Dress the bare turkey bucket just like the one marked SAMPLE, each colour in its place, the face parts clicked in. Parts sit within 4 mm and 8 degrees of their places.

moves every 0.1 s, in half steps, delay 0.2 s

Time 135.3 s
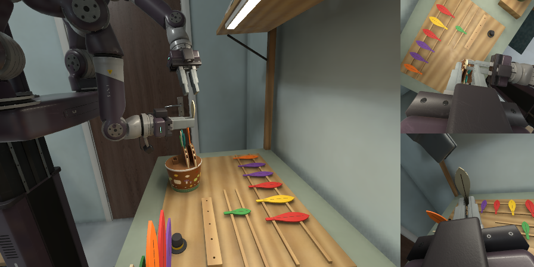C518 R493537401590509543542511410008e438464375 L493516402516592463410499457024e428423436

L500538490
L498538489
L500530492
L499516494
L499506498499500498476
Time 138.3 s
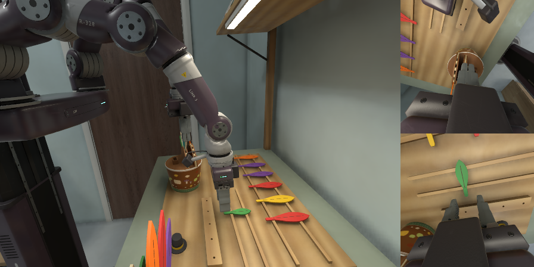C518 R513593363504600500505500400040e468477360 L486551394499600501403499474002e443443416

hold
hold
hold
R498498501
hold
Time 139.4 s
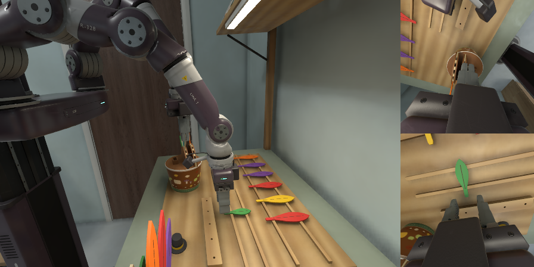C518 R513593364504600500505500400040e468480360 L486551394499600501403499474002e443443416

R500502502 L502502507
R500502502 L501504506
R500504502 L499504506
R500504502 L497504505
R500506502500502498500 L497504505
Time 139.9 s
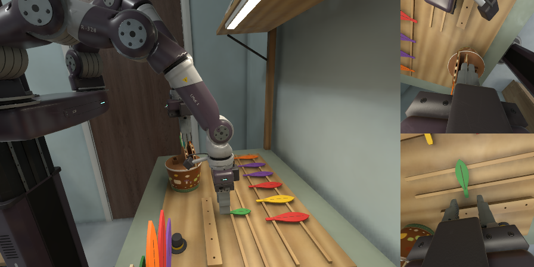C518 R513594364503600500505500400040e468481360 L486552395500600501403500474003e444444417

R500506502 L497502503
R498506501 L500502502
R500504500 L500500502
R500504500 L500500502
R498504501 L499502504
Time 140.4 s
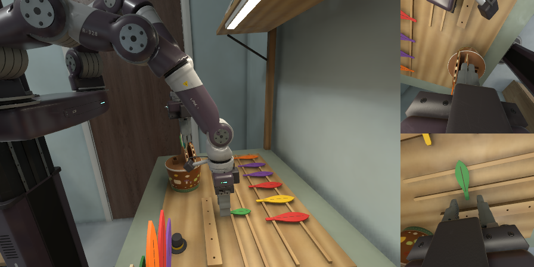C518 R513596364504600500504500400040e469483360 L486553396500600501403500474003e444444417

R498506501 L497504505
R498506501 L497506505
R500506500 L495506505
R500504500 L494508507
R498504501 L496508507
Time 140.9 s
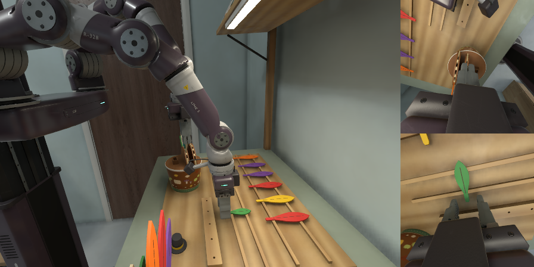C518 R513598364504600500504500400040e469485360 L486554397500600501403500474003e445445417

R496504501 L496508507
L497506505
L497504505
L497502503
hold
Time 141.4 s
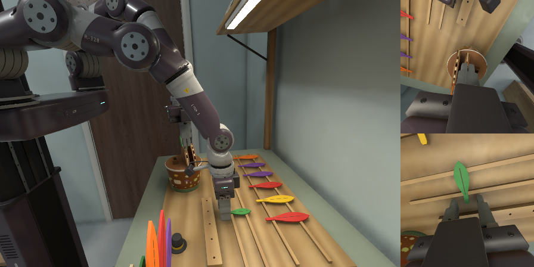C518 R513599364504600500504500400040e469486360 L486557398500600501403500474003e445446418

hold
R498498501500500500460 L498498501500500500510
L498498501500500500507
hold
hold
R498492501 L498492501
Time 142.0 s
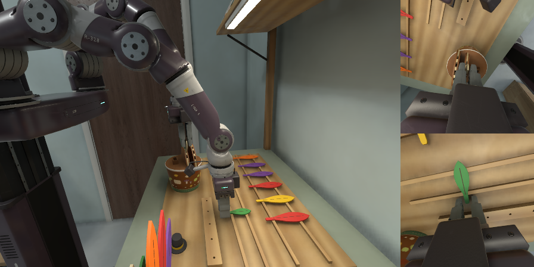C518 R513599364504600500504500400008e469486360 L486557398500600501403500474009e445446418

R498474501 L498472501
R498452508500500490500 L499448496496500499515
R498430524504498468500 L504426483490500498500
R492416541508498450500 L511414470483500496500
R490410551512496441500 L525408465473498493500
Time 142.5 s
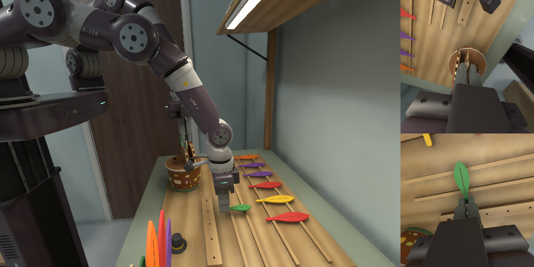C518 R513594364507600501504500400008e468480360 L486551398500600500403500474014e443442419

R489410555515494440500 L539414477465494491500
R486414558517496440500 L548434508461486492500
R487416554519496441500 L553450538459480492500
R485418552521494439500 L549456551459480490500
R483420553523492440500 L542456547461482491500
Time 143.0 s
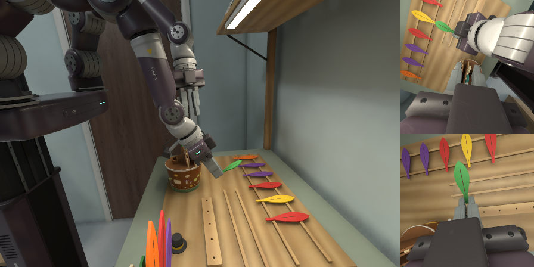C518 R511571377555582512510508401008e456458366 L494530392507597475405499469024e439432427

R479422553525490440500 L527460525467490492500
R478426554529490441500 L515466506477496492500
R478434556530488444500 L507480498489500495500
R481446551527488447500 L500494498496500499500
R485464537523490458500
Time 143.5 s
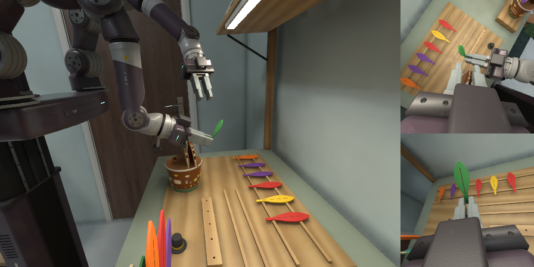C518 R506550392587539530524520405008e448459372 L503520401518583448409494459024e438430439

R490482522517494471500
R496494509510496484500
hold
hold
hold
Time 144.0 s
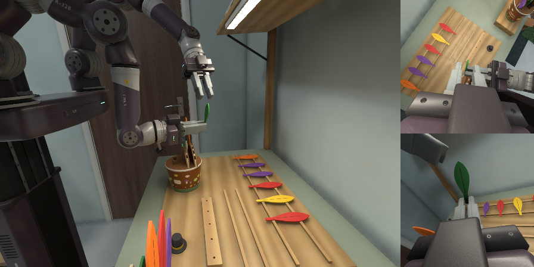C518 R503541400592503540538527411008e447471376 L504519401519582446409494459024e438430440

hold
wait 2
R499500498
L497500497
hold
L498498500
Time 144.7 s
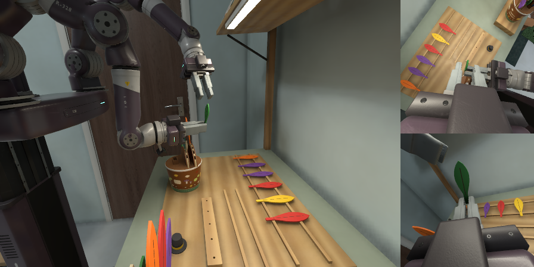C518 R503542400591503540538527412008e447472376 L504519401519582446409494459024e438430440

L498500500
L499508494
L499520487
L500530482
L501534480
L502528482
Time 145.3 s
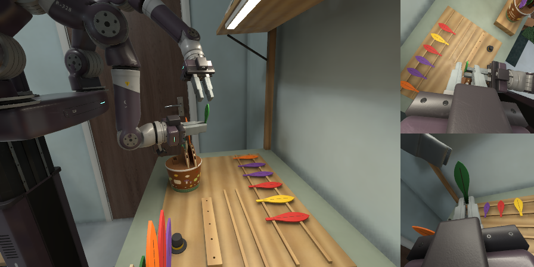C518 R503542400591503540538527412008e447472376 L504521399518582446409494459024e439432439

L499520487
L499508494
L499502498500500500476
hold
hold
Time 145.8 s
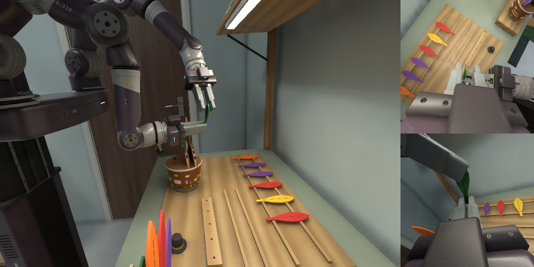C518 R503542400591503540538527412008e447472376 L505528395518582446409494459024e442436436

hold
R500498500500502500516
hold
hold
hold
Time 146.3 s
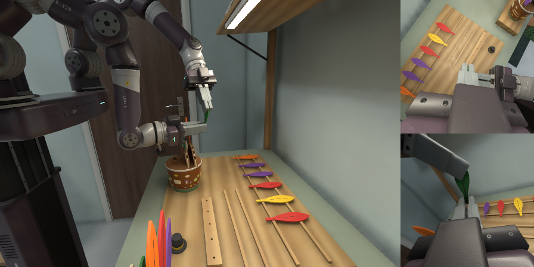C518 R503542400592504540538527411019e447471376 L505528395519582446409494459002e442436436

R492498498 L496496499502500500500
R476498490498500501500 L492490492508502502500
R458502479494500509500 L486498482516502504500
R439516464486500523500 L476540472525506506500
R426528451477502534500 L468578463535508509500
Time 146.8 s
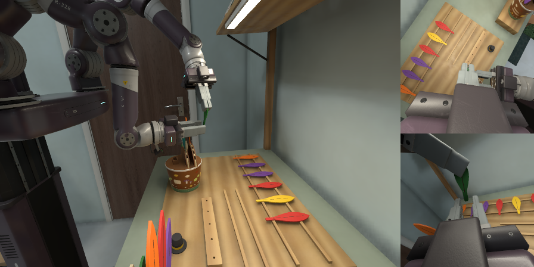C518 R500542398592505540537526411024e446471376 L504527394517584449409494460002e442435435

R423534436474506541500 L471592460541510510500
R428530425473510545500 L471588460545514511500
R440522417474514549500 L454578468547518511500
R452512412475518552500 L443566482545518511500
R465502409477522554500 L451550507532512506500
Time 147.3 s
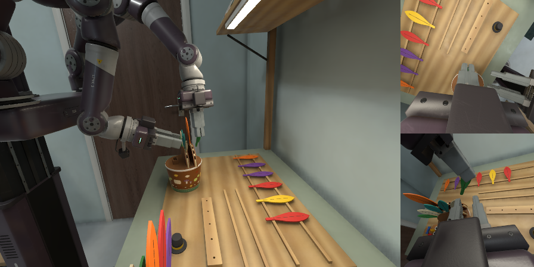C518 R481549383585544530525518405024e443458371 L497548385504598481405498468002e447444420

R477496410480522555500 L470532522516504502500
R488490413484524556500 L487514519506500501500
R500488416487524554500 L496504509
R508490416490522557500
R515494415494522558500
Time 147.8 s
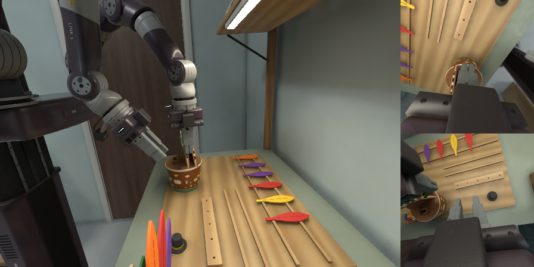C518 R475549359556582506500507400024e438434357 L488558386499600501403500474002e447451411

R515498421498518557500
R514502435503514554500 L498498501
R507504452504508542500
R502502474501502529500
R498500491501500515500
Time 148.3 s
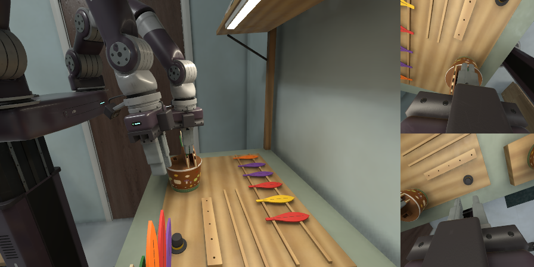C518 R479550339510600499483501402024e442429346 L488558386499600501403500474002e447451411

hold
hold
hold
hold
hold
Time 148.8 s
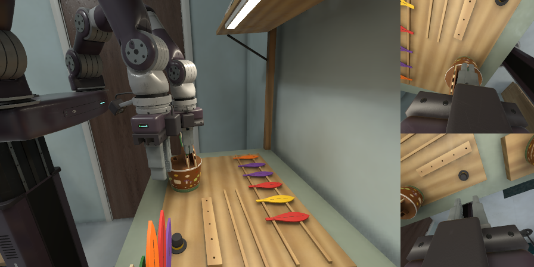C518 R479550337500600500482500402024e446431343 L488558386499600501403500474002e447451411

R500498502 L499498504
R499498504 L499498504
hold
hold
hold
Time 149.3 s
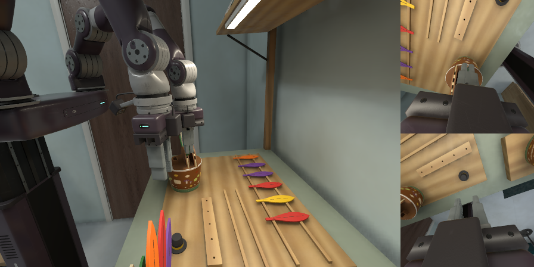C518 R479550337500600500482500402024e446431343 L489558387499600501403499474002e447451411

L498500501500500500509
L497502503
L499504506500502498500
L498504508
L496502509
L496500507
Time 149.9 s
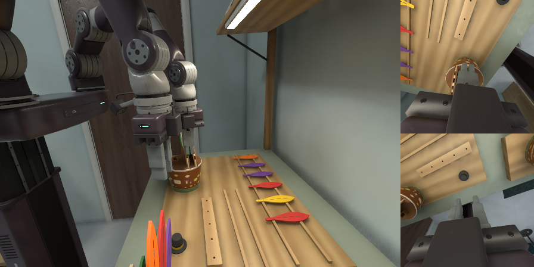C518 R479550337500600500482500402024e446431343 L489559387500600501403500475003e447451411

L499500504
L501500502
hold
L499500506
L496504507
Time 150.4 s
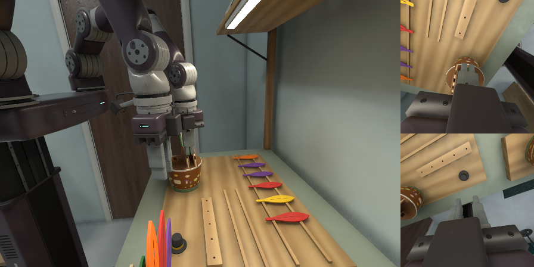C518 R479550337500600500482500402024e446431343 L489560388500600501403500475003e447452411

L496504509
L495504511
L495504511
L495506511
L496504509
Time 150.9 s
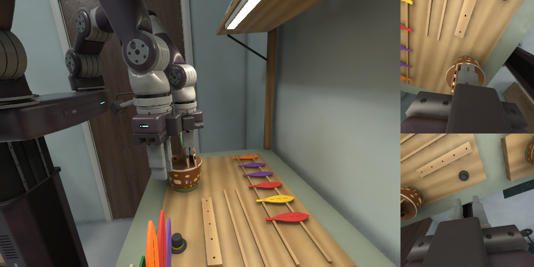C518 R479550337500600500482500402024e446431343 L488561390500600501403500475003e448452412

L496504509
L496504507
L497502505
hold
hold
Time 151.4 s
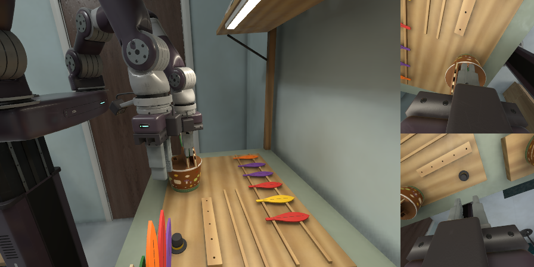C518 R479550337500600500482500402024e446431343 L488563391500600501403500475003e448452413

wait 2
L498498501498500500510
L498498501498500500507
L497492503
L498470501
L507454498500494498531
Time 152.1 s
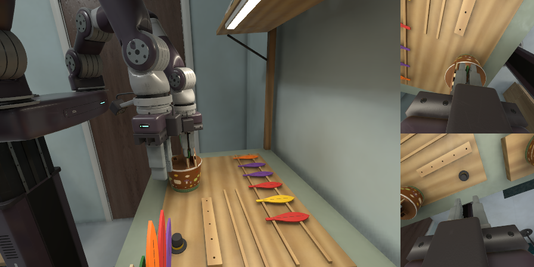C518 R479550337500600500482500402024e446431343 L488563391500600501403500475009e448452413

L536458486496474491500
L566482483493454486500
L587516499492442484500
L592544518492440484500
L587558540490440483500
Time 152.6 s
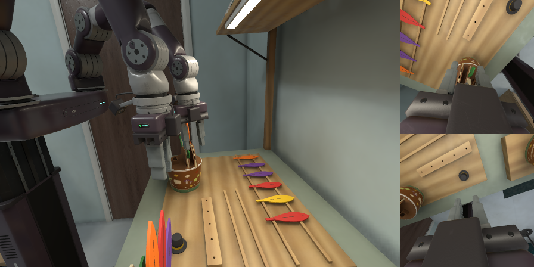C518 R479550337500600500482500402024e446431343 L495555389506600499409505458040e448450414

L575562553490442483500
L564564565489442485500
L561564570489442485500
L559566570488444483500
L556568567488444483500
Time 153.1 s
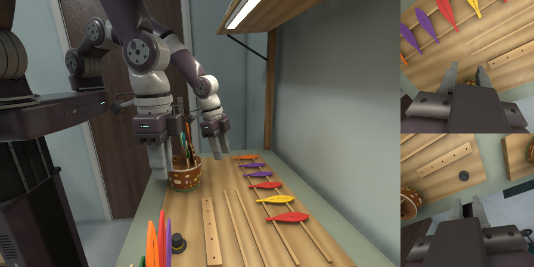C518 R479550337500600500482500402024e446431343 L517570399520598498446509417040e458466419

L557570563486444482500
L551568552486448482500
L536558531489462485500
L521542513494478490500
L509522504
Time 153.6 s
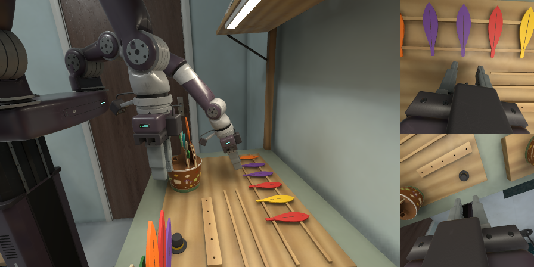C518 R479550337500600500482500402024e446431343 L533588415533594501494503400040e463488427

L501506502499498496500
hold
hold
L506508501
L514516503500498500500
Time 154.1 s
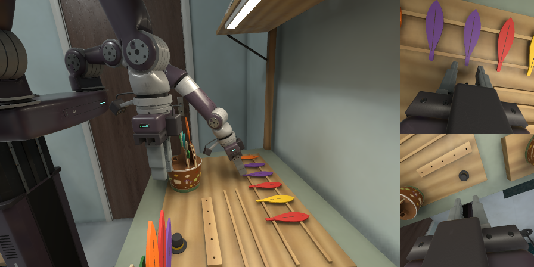C518 R479550337500600500482500402024e446431343 L536594417538593501504500400040e462496428

L509518504
L503510503
L501506502
L500506502
L500508500
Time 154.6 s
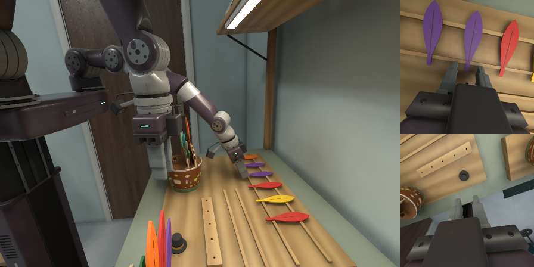C518 R479550337500600500482500402024e446431343 L538598417537593502505500400040e462502429

L502506500
hold
L498498501500500500500
hold
hold
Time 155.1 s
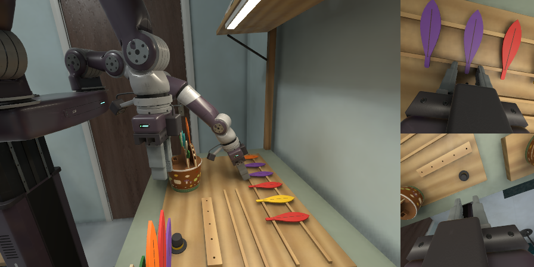C518 R479550337500600500482500402024e446431343 L539600417537593502505500400040e462506429

hold
hold
hold
L496496501
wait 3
L498498501500500500460
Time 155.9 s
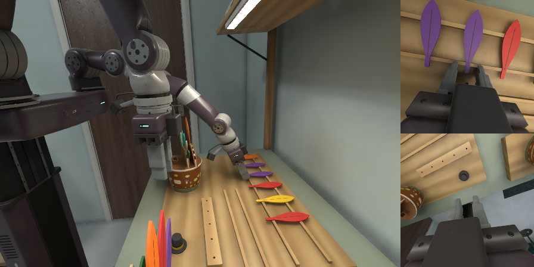C518 R479550337500600500482500402024e446431343 L539600417537593502505500400040e462506429

hold
hold
hold
R498496501500506500500 L498486501
R498494501504518499500 L498466501499502498500
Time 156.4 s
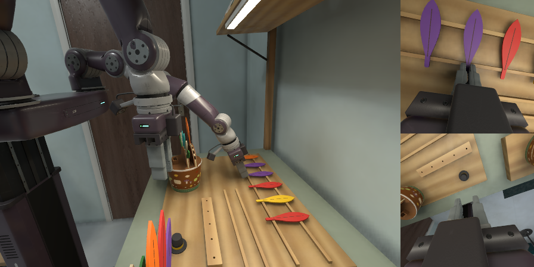C518 R479550337500600500482500402024e446431343 L539600417537593502505500400008e462506429

R498488501506534499500 L497440497495508495500
R498478501511548498500 L494414492493520488500
R498470501513556499500 L489398487492526482500
R498464500514560501500 L484392482496526481500
R500462500514560501500 L479394476501524480500
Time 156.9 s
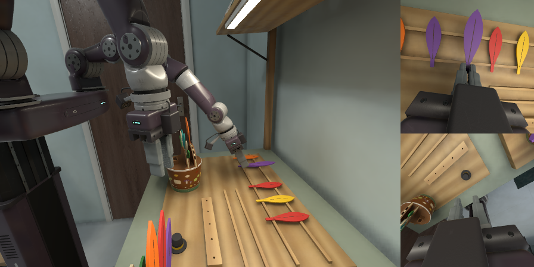C518 R479547337502600506455506411024e444430342 L539585416544590494495496400008e463490429

R500462500516560504500 L474398471505524479500
R498462500515560506500 L466404463506526477500
R500460500515560506500 L458408455506528475500
R500458502517558508500 L447418448509530473500
R498458501516558510500 L438428444510532469500
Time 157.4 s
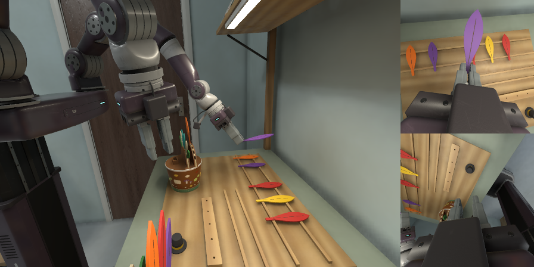C518 R479537337505598517414514450024e438424339 L532559408559579484472502404008e456461429

R498460500516558510500 L433444438508534467500
R498464500518558513500 L425460434509538465500
R500466500518556513500 L420476431509538463500
R500468502517554514500 L419490429508538461500
R500474502517548514500 L418504431506538460500
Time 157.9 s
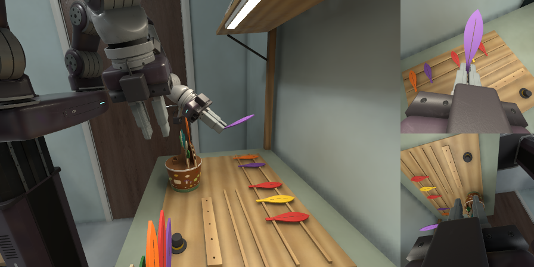C518 R479527336509595529400508505024e433420337 L514544392573561469447522418008e443447424

R500484502514538512500 L418516431506538458500
R500492502509524506500 L421524429505538454500
L424528430504536450500
L433524436503532445500
L446518442504528441500
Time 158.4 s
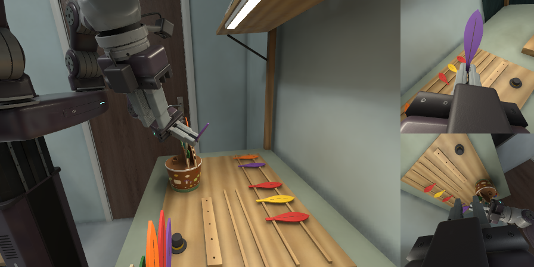C518 R480523336512592537408496539024e430418335 L494547373577535447437549440008e437457414

L468502453503520439500
R498498501 L494480468503510439500
L509468482501502447500
L512470493500498459500
L508480500499496471500
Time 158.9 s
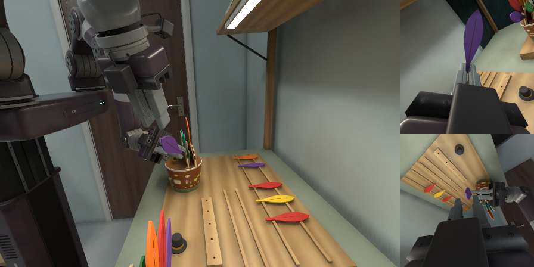C518 R479523336512592537408496539024e430418335 L486547360575496434462579452008e434480406

hold
hold
L497498503
hold
hold
hold
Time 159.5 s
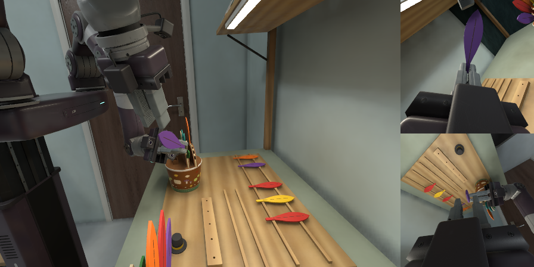C518 R479523336512592537408496538024e430418335 L488544359574483435477584451008e435486405

R495498503 L500498502
hold
hold
hold
R501506504
R502516507
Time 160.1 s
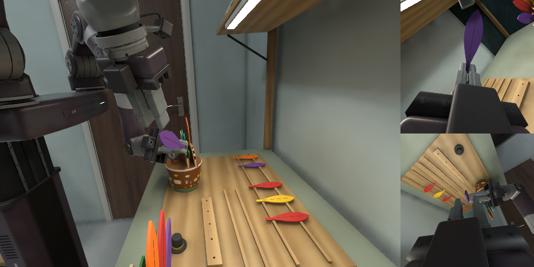C518 R479523336512592537408496538024e430418335 L488544359574483435476584451008e435486406

R503526511
R503532513498500500500
R502528511
R500520508 L498498501
R499510506
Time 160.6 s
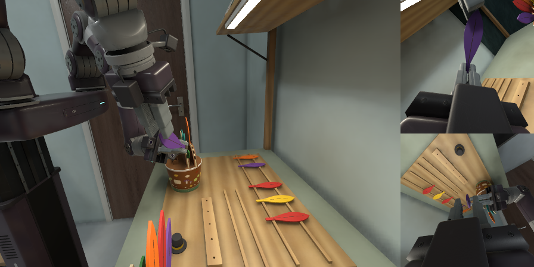C518 R481529338511592536408496538024e434421334 L488544359574483435476584451008e435486406

R499502504500500500476
hold
hold
hold
L498498501500500500516
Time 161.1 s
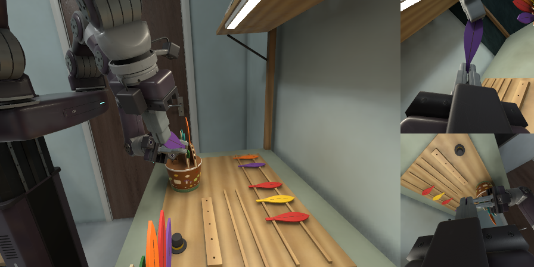C518 R481531339511592536408496538002e436422334 L488544359574483435476584451008e435486405

hold
hold
hold
L497498505
R499496498500496500500 L483500519501500504500
R503496497500488498500 L470500538500498508516
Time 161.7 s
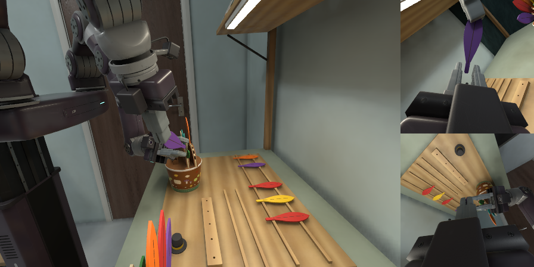C518 R481531339511592536408496538002e436422334 L488544359574483435476584451024e435486405

R521514524500476498500 L469490567500494518500
R540538555500464498500 L474478590498490526500
R550550574503460497500 L485470605497484528500
R550552580503460495500 L493468612497480528500
R548552580503464495500 L500466611495476528500
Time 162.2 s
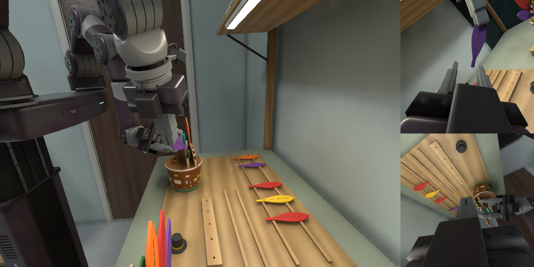C518 R486535343505592538403496522002e442427335 L482542372578494438467581451040e434477410

R545552579503464497500 L506466611493472529500
R538552579503466497500 L514468611491468529500
R530552579505468495500 L522472612491464529500
R514542567503476495500 L530476614488462532500
R500528551503486497500 L536480614486460534500
